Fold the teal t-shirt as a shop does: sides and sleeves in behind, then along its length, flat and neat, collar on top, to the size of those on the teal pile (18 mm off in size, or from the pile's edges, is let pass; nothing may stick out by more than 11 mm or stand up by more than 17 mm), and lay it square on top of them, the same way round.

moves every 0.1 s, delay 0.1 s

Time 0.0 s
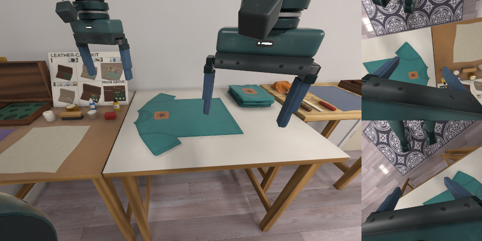C534 R527536308500600501405500531110e590495268 L452533354500600501405500531110e407493296 E518534

hold
B503498503
B512495511
B523490522
B535485533
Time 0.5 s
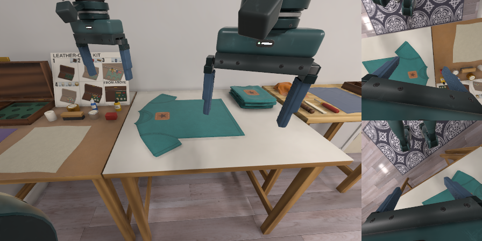C534 R527536308500600501405500531110e590495267 L452533354500600501405500531110e407493296 E518534

B544481542
B551478549
B556476553
B558475555
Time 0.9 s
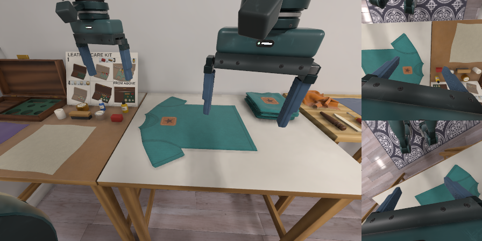C534 R527536308500600501405500531110e590495268 L452533354500600501405500531110e407493296 E518534

B558476555
B555477553
B550479548
B542482540
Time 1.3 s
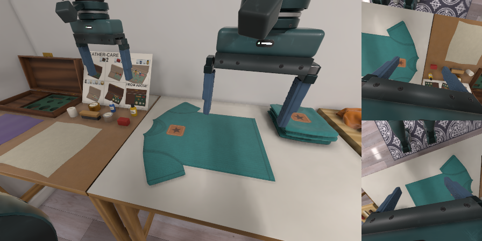C534 R527536308500600501405500531110e590495268 L452533354500600501405500531110e407493295 E518534

B533486531
B522491522
B510496511
hold
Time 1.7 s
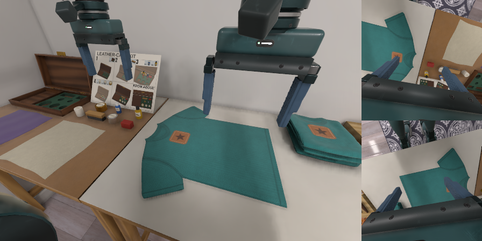C534 R527536308500600500405500531110e590495268 L452533354500600501405500531110e407493295 E518534

hold
hold
hold
hold
hold
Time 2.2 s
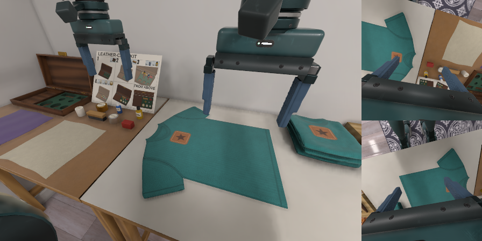C534 R527536308500600501405500531110e590495268 L452533354500600501405500531110e407493296 E518534

E496503
E476517
E448538
E423556
E415561
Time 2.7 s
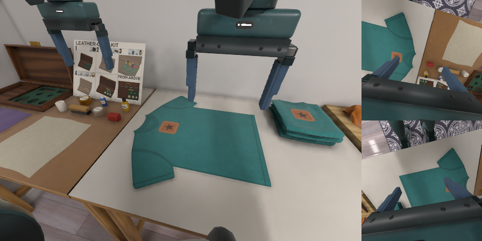C541 R513533312500600501401500514110e582492284 L431531345500600501401500514110e397491279 E508542

E431550
hold
hold
hold
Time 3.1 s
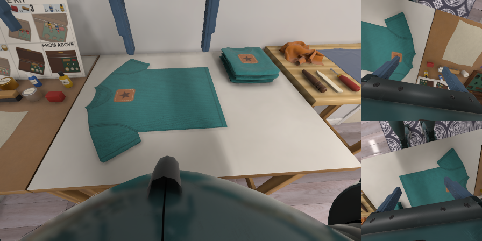C551 R494530315500600501400500491110e568489303 L406528327500600501400500491110e389488256 E495551

hold
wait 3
R500499500 L500499500
R500494500e500494500 L500494500e500494500
R500486500e500486500 L500486500e500486500
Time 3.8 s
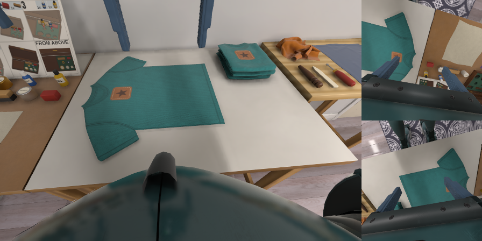C551 R494530315500600501400500490110e567489304 L406528327500600501400500490110e389488255 E494552

R500480500e500480500 L500479500e500480500
R500475500e499478499 L500475500e501478500
R500476500e499478499 L500476500e501478500
R500478499e500479500 L500478500e501479500
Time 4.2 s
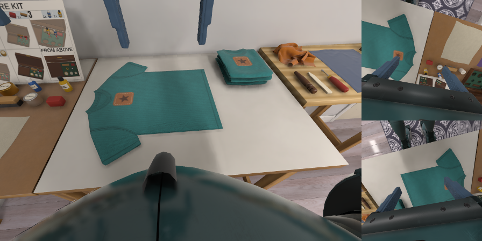C551 R494529315500600501400500490110e567489304 L406526327500600501400500490110e389487255 E494552

R500479500e500480500 L500479500e500479500
R500480500e500480500 L500480500e500480500
R500481500e500480500 L500481500e500480500
R500481500e500480500 L500481500e500480500
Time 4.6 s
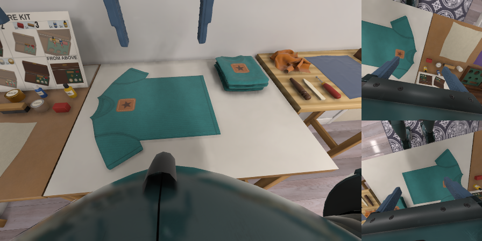C551 R494529315500600501400500490110e567489303 L406526327500600501400500490110e389487255 E494552

R500480500e500480500 L500480500e500480500
R500480500e500480500 L500480500e500480500
R500482500e501481501 L500483500e499481500
R500488500e501483502 L500488500e498483500
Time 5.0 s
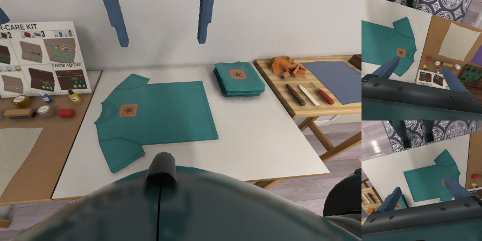C551 R493529315500600501400500490110e567489304 L406526327500600501400500490110e389487255 E494552

hold
hold
L500500500
hold
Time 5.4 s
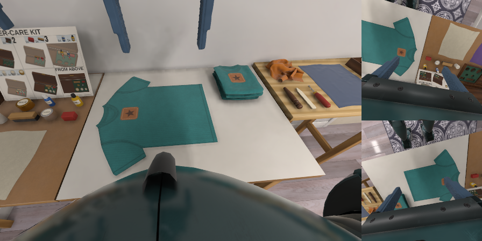C551 R494531315500600501400500490110e567489304 L406528327500600501400500490110e389488255 E494552

hold
R500499500
R499500500
R497501498498501502500
R493502495496502505500
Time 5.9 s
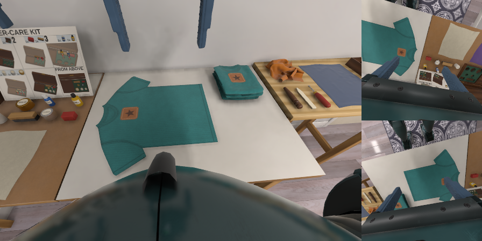C551 R493531315500600500400500490110e567490304 L406528327500600501400500490110e389488255 E494552

R490503492494503507500e503502501
R486503490492504509500e504502501
R482502488489505511500e504505503
R479500486487507513500e505507505
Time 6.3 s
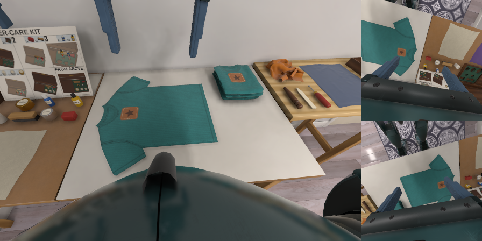C551 R489532312490599492401489495110e568490305 L406528327500600501400500490110e389488255 E494552

R477498485485509515500e507508505
R474494483482510517500e508509505
R472490484480512517500e508511505
R471485487477515518500e508512506
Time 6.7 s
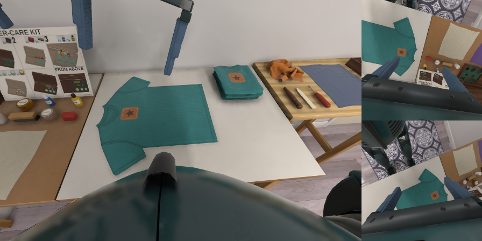C551 R477530304463588471407466515110e571495307 L406528327500600501400500490110e389488255 E494552

R470479490474518519500e510513506
R471474495471520518500e510514506
R472470503468522518500e511515506
R474467513466524517500e511516506
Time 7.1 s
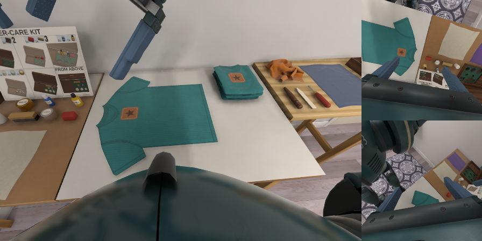C551 R464521301432558456428458555110e576501310 L406528327500600501400500490110e389488255 E494552

R479466524464526516500e512516505
R484468535462528515500e513517504
R490474547460529513500e513518504
R496483556458530512500e512519504
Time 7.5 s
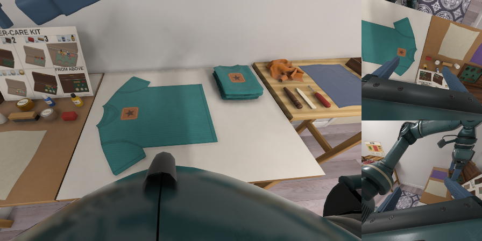C551 R456507313406516468466488593110e581508312 L406528327500600501400500490110e389488255 E494552

R503493564456531510500e512518503
R511506569455531508500e512518502
R519520571455531507500
R526535568455532505500
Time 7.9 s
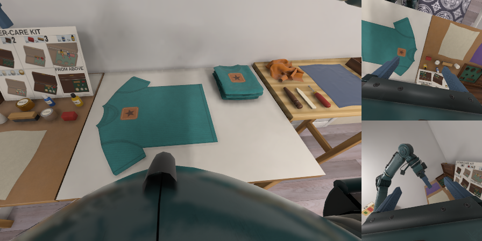C551 R459506341401495512508550586110e586516313 L406528327500600501400500490110e389488255 E494552

R533548562455532502500e512518500
R538560552456531500500e513518499 L500500500
R543570541456530498500e510517499
R546576528457530497500e511516498
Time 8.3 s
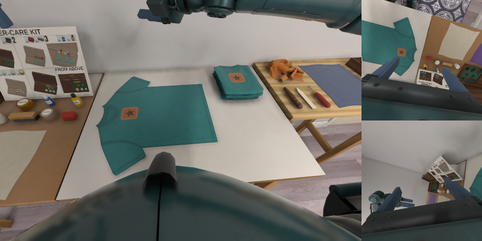C551 R474529366417515554533591525110e591523313 L406528327500600501400500490110e389488255 E494552

R548578514459529494500e511513497
R549576500462527492500e509513497
R548572488464525491500e508512497
R547566478466523490500e510512496
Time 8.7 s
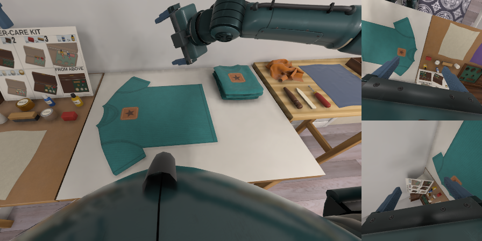C551 R495562370446558561536582455110e596529311 L406528327500600501400500490110e389488255 E494552

R545558471468520489500e509510496
R542550466471518489500e508510496
R538542464474516489500e505509497
R534534463476513489500e505508497
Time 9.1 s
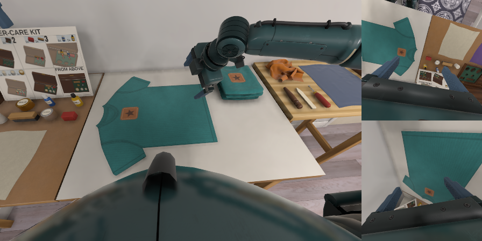C551 R514587357473588539526545415110e600534309 L406528327500600501400500490110e389488255 E494552

R531526465479511489500e503507498
R527519468482509490500e503506498
R522514472485507491500e503505498
R518510476487506493500e502505499
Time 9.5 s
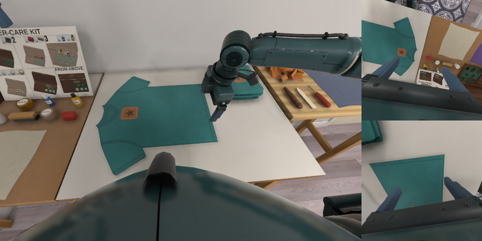C551 R527598342492599513515514402110e602537308 L406528327500600501400500490110e389488255 E494552

R513506482490504494500
R509504488494503496500
R505502493497501498500
hold
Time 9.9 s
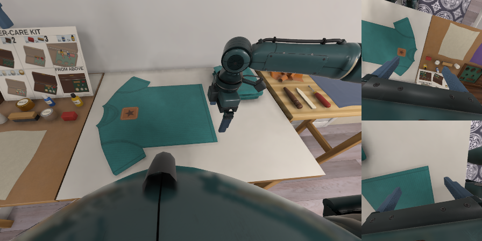C551 R532601335500600501510501400110e602538307 L406528327500600501400500490110e389488255 E494552

R500500500
hold
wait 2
L498500499
L495500498
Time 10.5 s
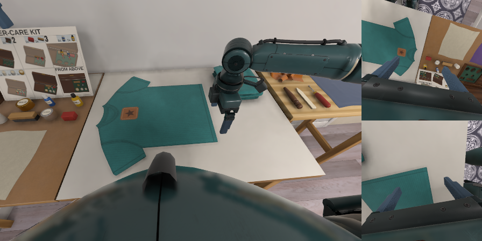C551 R532601335500600500510500400110e602538307 L406528327500600501400500490110e389488255 E494552

L490500495501499501500
L485501492501498501500e495501488
L481502490501497501500e494501485
L478502487501497501500e492503483
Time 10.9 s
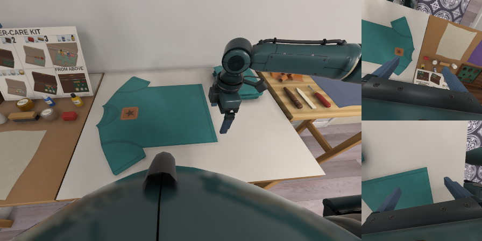C551 R532601335500600500510500400110e602538307 L400528324499600502401499487110e386488250 E494552

L475504484502497501500e490505479
L473507482502497501500e489507477
L472510480501497500500e488510476
L471513478501497499500e487513475
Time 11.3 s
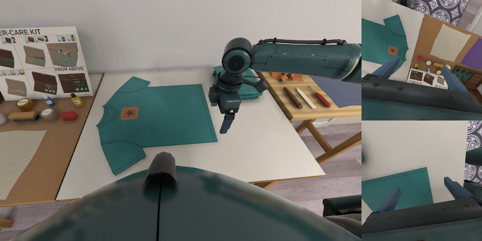C551 R532601335500600500510500400110e602538307 L388531316498600505401499483110e381492240 E494552

L472518477e486517474
L474523476500499499500e486521474
L478529476500500497500e486524476
L483535478499502496500e486528478
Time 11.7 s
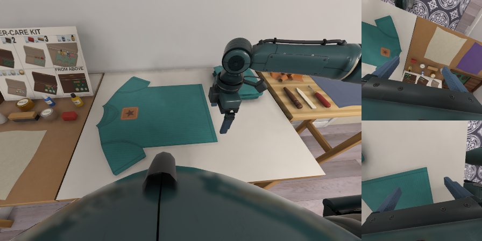C551 R532601335500600500510500400110e602538307 L377541306501600506402502481110e375501229 E494552

L489541481499504495500e486532482
L497545485499507495500e487535486
L505547490499509494500e489536492
L513548494498512494500e490537498
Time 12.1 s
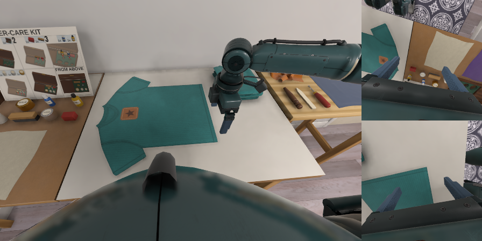C551 R532601335500600500510500400110e602538307 L375560299510599504401510491110e370516223 E494552

L521547498499514494500e491538503
L529545502500516494500e493536509
L536542505500519495500e494535514
L541538507501521495500
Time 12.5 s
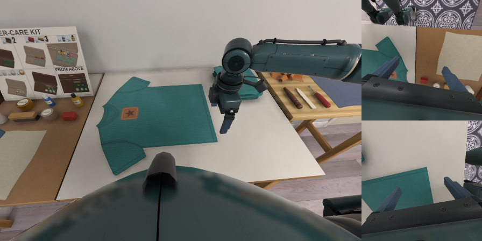C551 R532601335500600500510500400110e602538307 L387580300518598500403518515110e366532226 E494552

L546532509502523496500e498531523
L548527509502524497500e500530528
L549522509503525498500e502522531
L548517508504525500500e503514531
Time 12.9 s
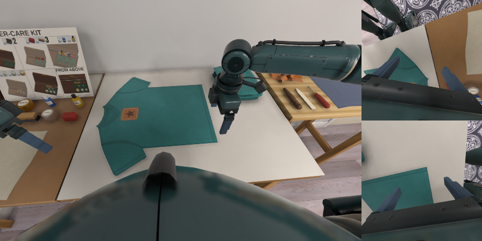C551 R532601335500600500510500400110e602538307 L408593304522597496416521550110e366545237 E494552

L547514505504525501500e505508533
L544511502504525501500e506507531
L539508501504524502500e506503529
L535507499504523503500e508499530
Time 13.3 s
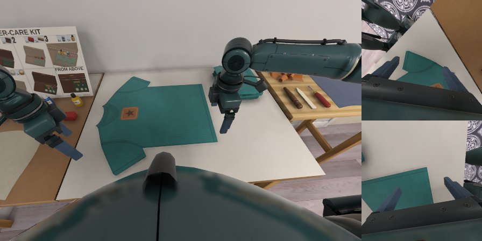C551 R532601335500600500510500400110e602538307 L425597306518598494437516576110e368547248 E494552

L531505498505522504500e508497527
L526504497504520504500e508494525
L521503496503519504500e508490523
L517502496503517505500e507491520
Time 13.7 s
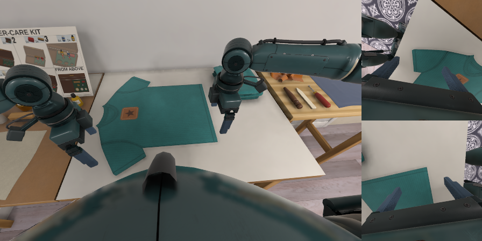C551 R532601335500600500510500400110e602538307 L438599305510599496463508593110e372546261 E494552

L514502496503514504500e508493517
L510502496503512504500e507492514
L508501497502510503500e505492511
L505501498501508502500e504493508
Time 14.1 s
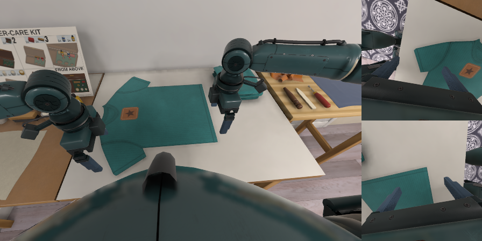C551 R532601335500600500510500400110e602538307 L443600303502600499485501599110e375541270 E494552

L503501498501506502500
hold
L501500499
L501500500500500500500
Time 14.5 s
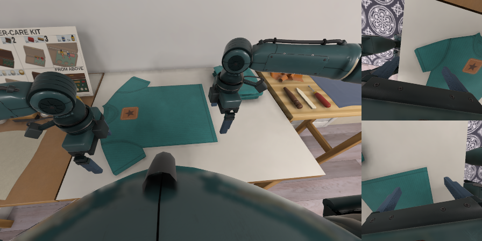C551 R532601335500600500510500400110e602538307 L444601303500600500490500600110e376540271 E494552

hold
hold
R500506500500500500460 L500506500500500500460
R500512501500500500460 L500512500500500500460
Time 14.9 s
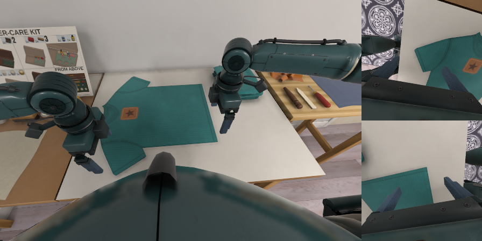C551 R532601335500600500510500400110e602538307 L445601303500600500491500600110e376540271 E494552

R500516501500500500460 L500516500500500500460
R500518501500500500460 L500518500500500500460
R500521501500500500460 L500521499500500500460
R501522502500500500460 L500522500500500500460
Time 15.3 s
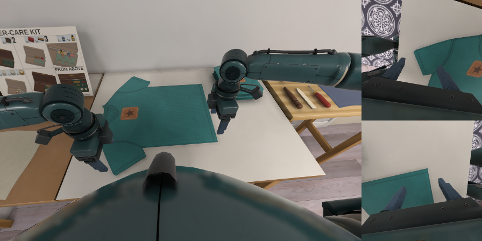C551 R532609335500600500510500400073e602542308 L445609303500600500491500600073e377544272 E494552

R501523501500501500465 L501523500500500500465
R501522501 L501522500
R500521501 L501521499
R500519501 L500520500
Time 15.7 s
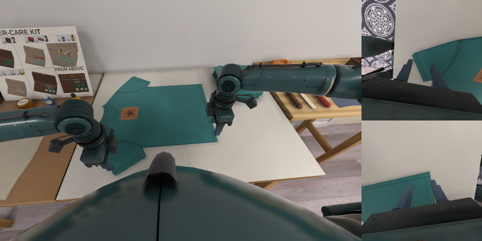C551 R533619336500600500509500400038e601547308 L445619302500600500491500600038e378549273 E494552

R500517501 L500517500e502504502
R500514501 L500514500
R500509501 L500509500
R500506500 L500507499
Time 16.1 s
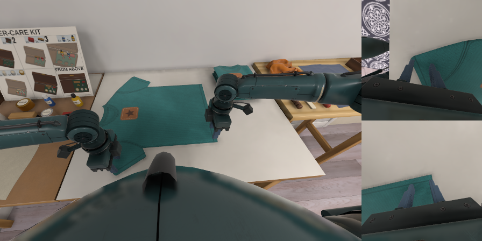C551 R533626336500600500509500400038e600550308 L445626303500600500491500600038e379551273 E494552

R500505500 L500505500
R500505500 L500505500
R500505500 L500505500
R500505500 L500504500
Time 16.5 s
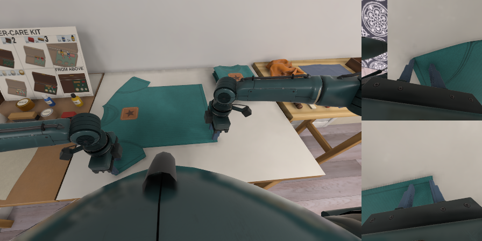C551 R533628336500600500509500400038e599551308 L445628302500600500491500600038e379552273 E494552

L500502500
R500501500 L500501500
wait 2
R500501500 L500501500
R500502500 L500502500
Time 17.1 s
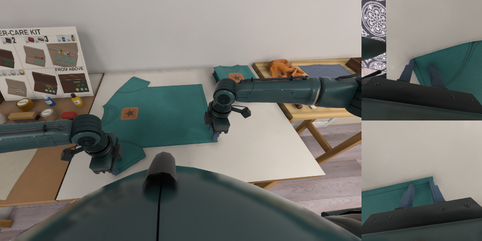C551 R533629336500600500509500400038e599551308 L445629303500600500491500600038e379552273 E494552

R500502500 L500502500
R500502500 L500502500
hold
hold
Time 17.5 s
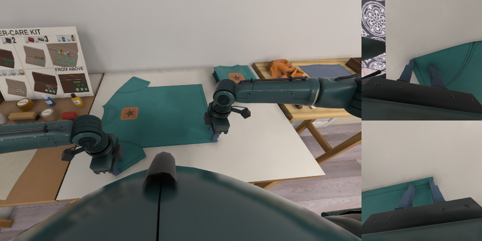C551 R533630336500600500509500400038e599552308 L445629303500600500491500600038e379553274 E494552

hold
R500501500
R500502500
hold
hold
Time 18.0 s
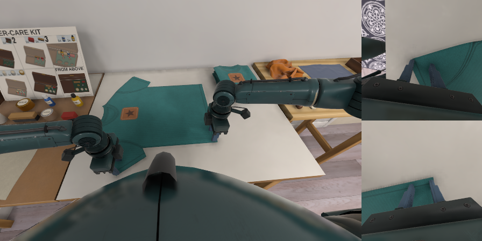C551 R533630336500600500509500400038e599552308 L445629303500600500491500600038e379553273 E494552

hold
R500500500500500500495 L500501500500500500495
hold
hold
hold
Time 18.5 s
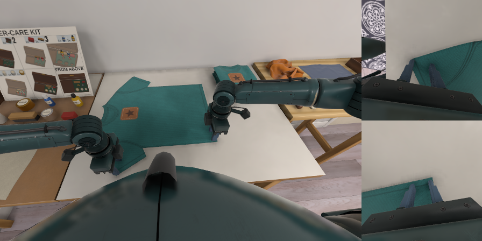C551 R533630336500600500509500400033e599552308 L445629303500600500491500600038e379553273 E494552

hold
hold
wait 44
R500500500500500500495 L500501500500500500495
hold
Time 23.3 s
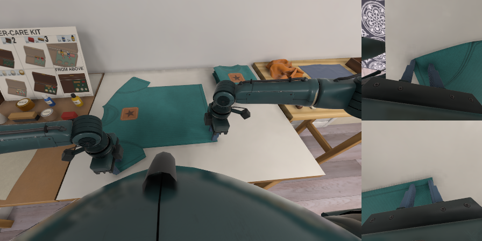C551 R533630336500600500509500400033e599552308 L445629303500600500491500600033e379553273 E494552

hold
hold
hold
hold
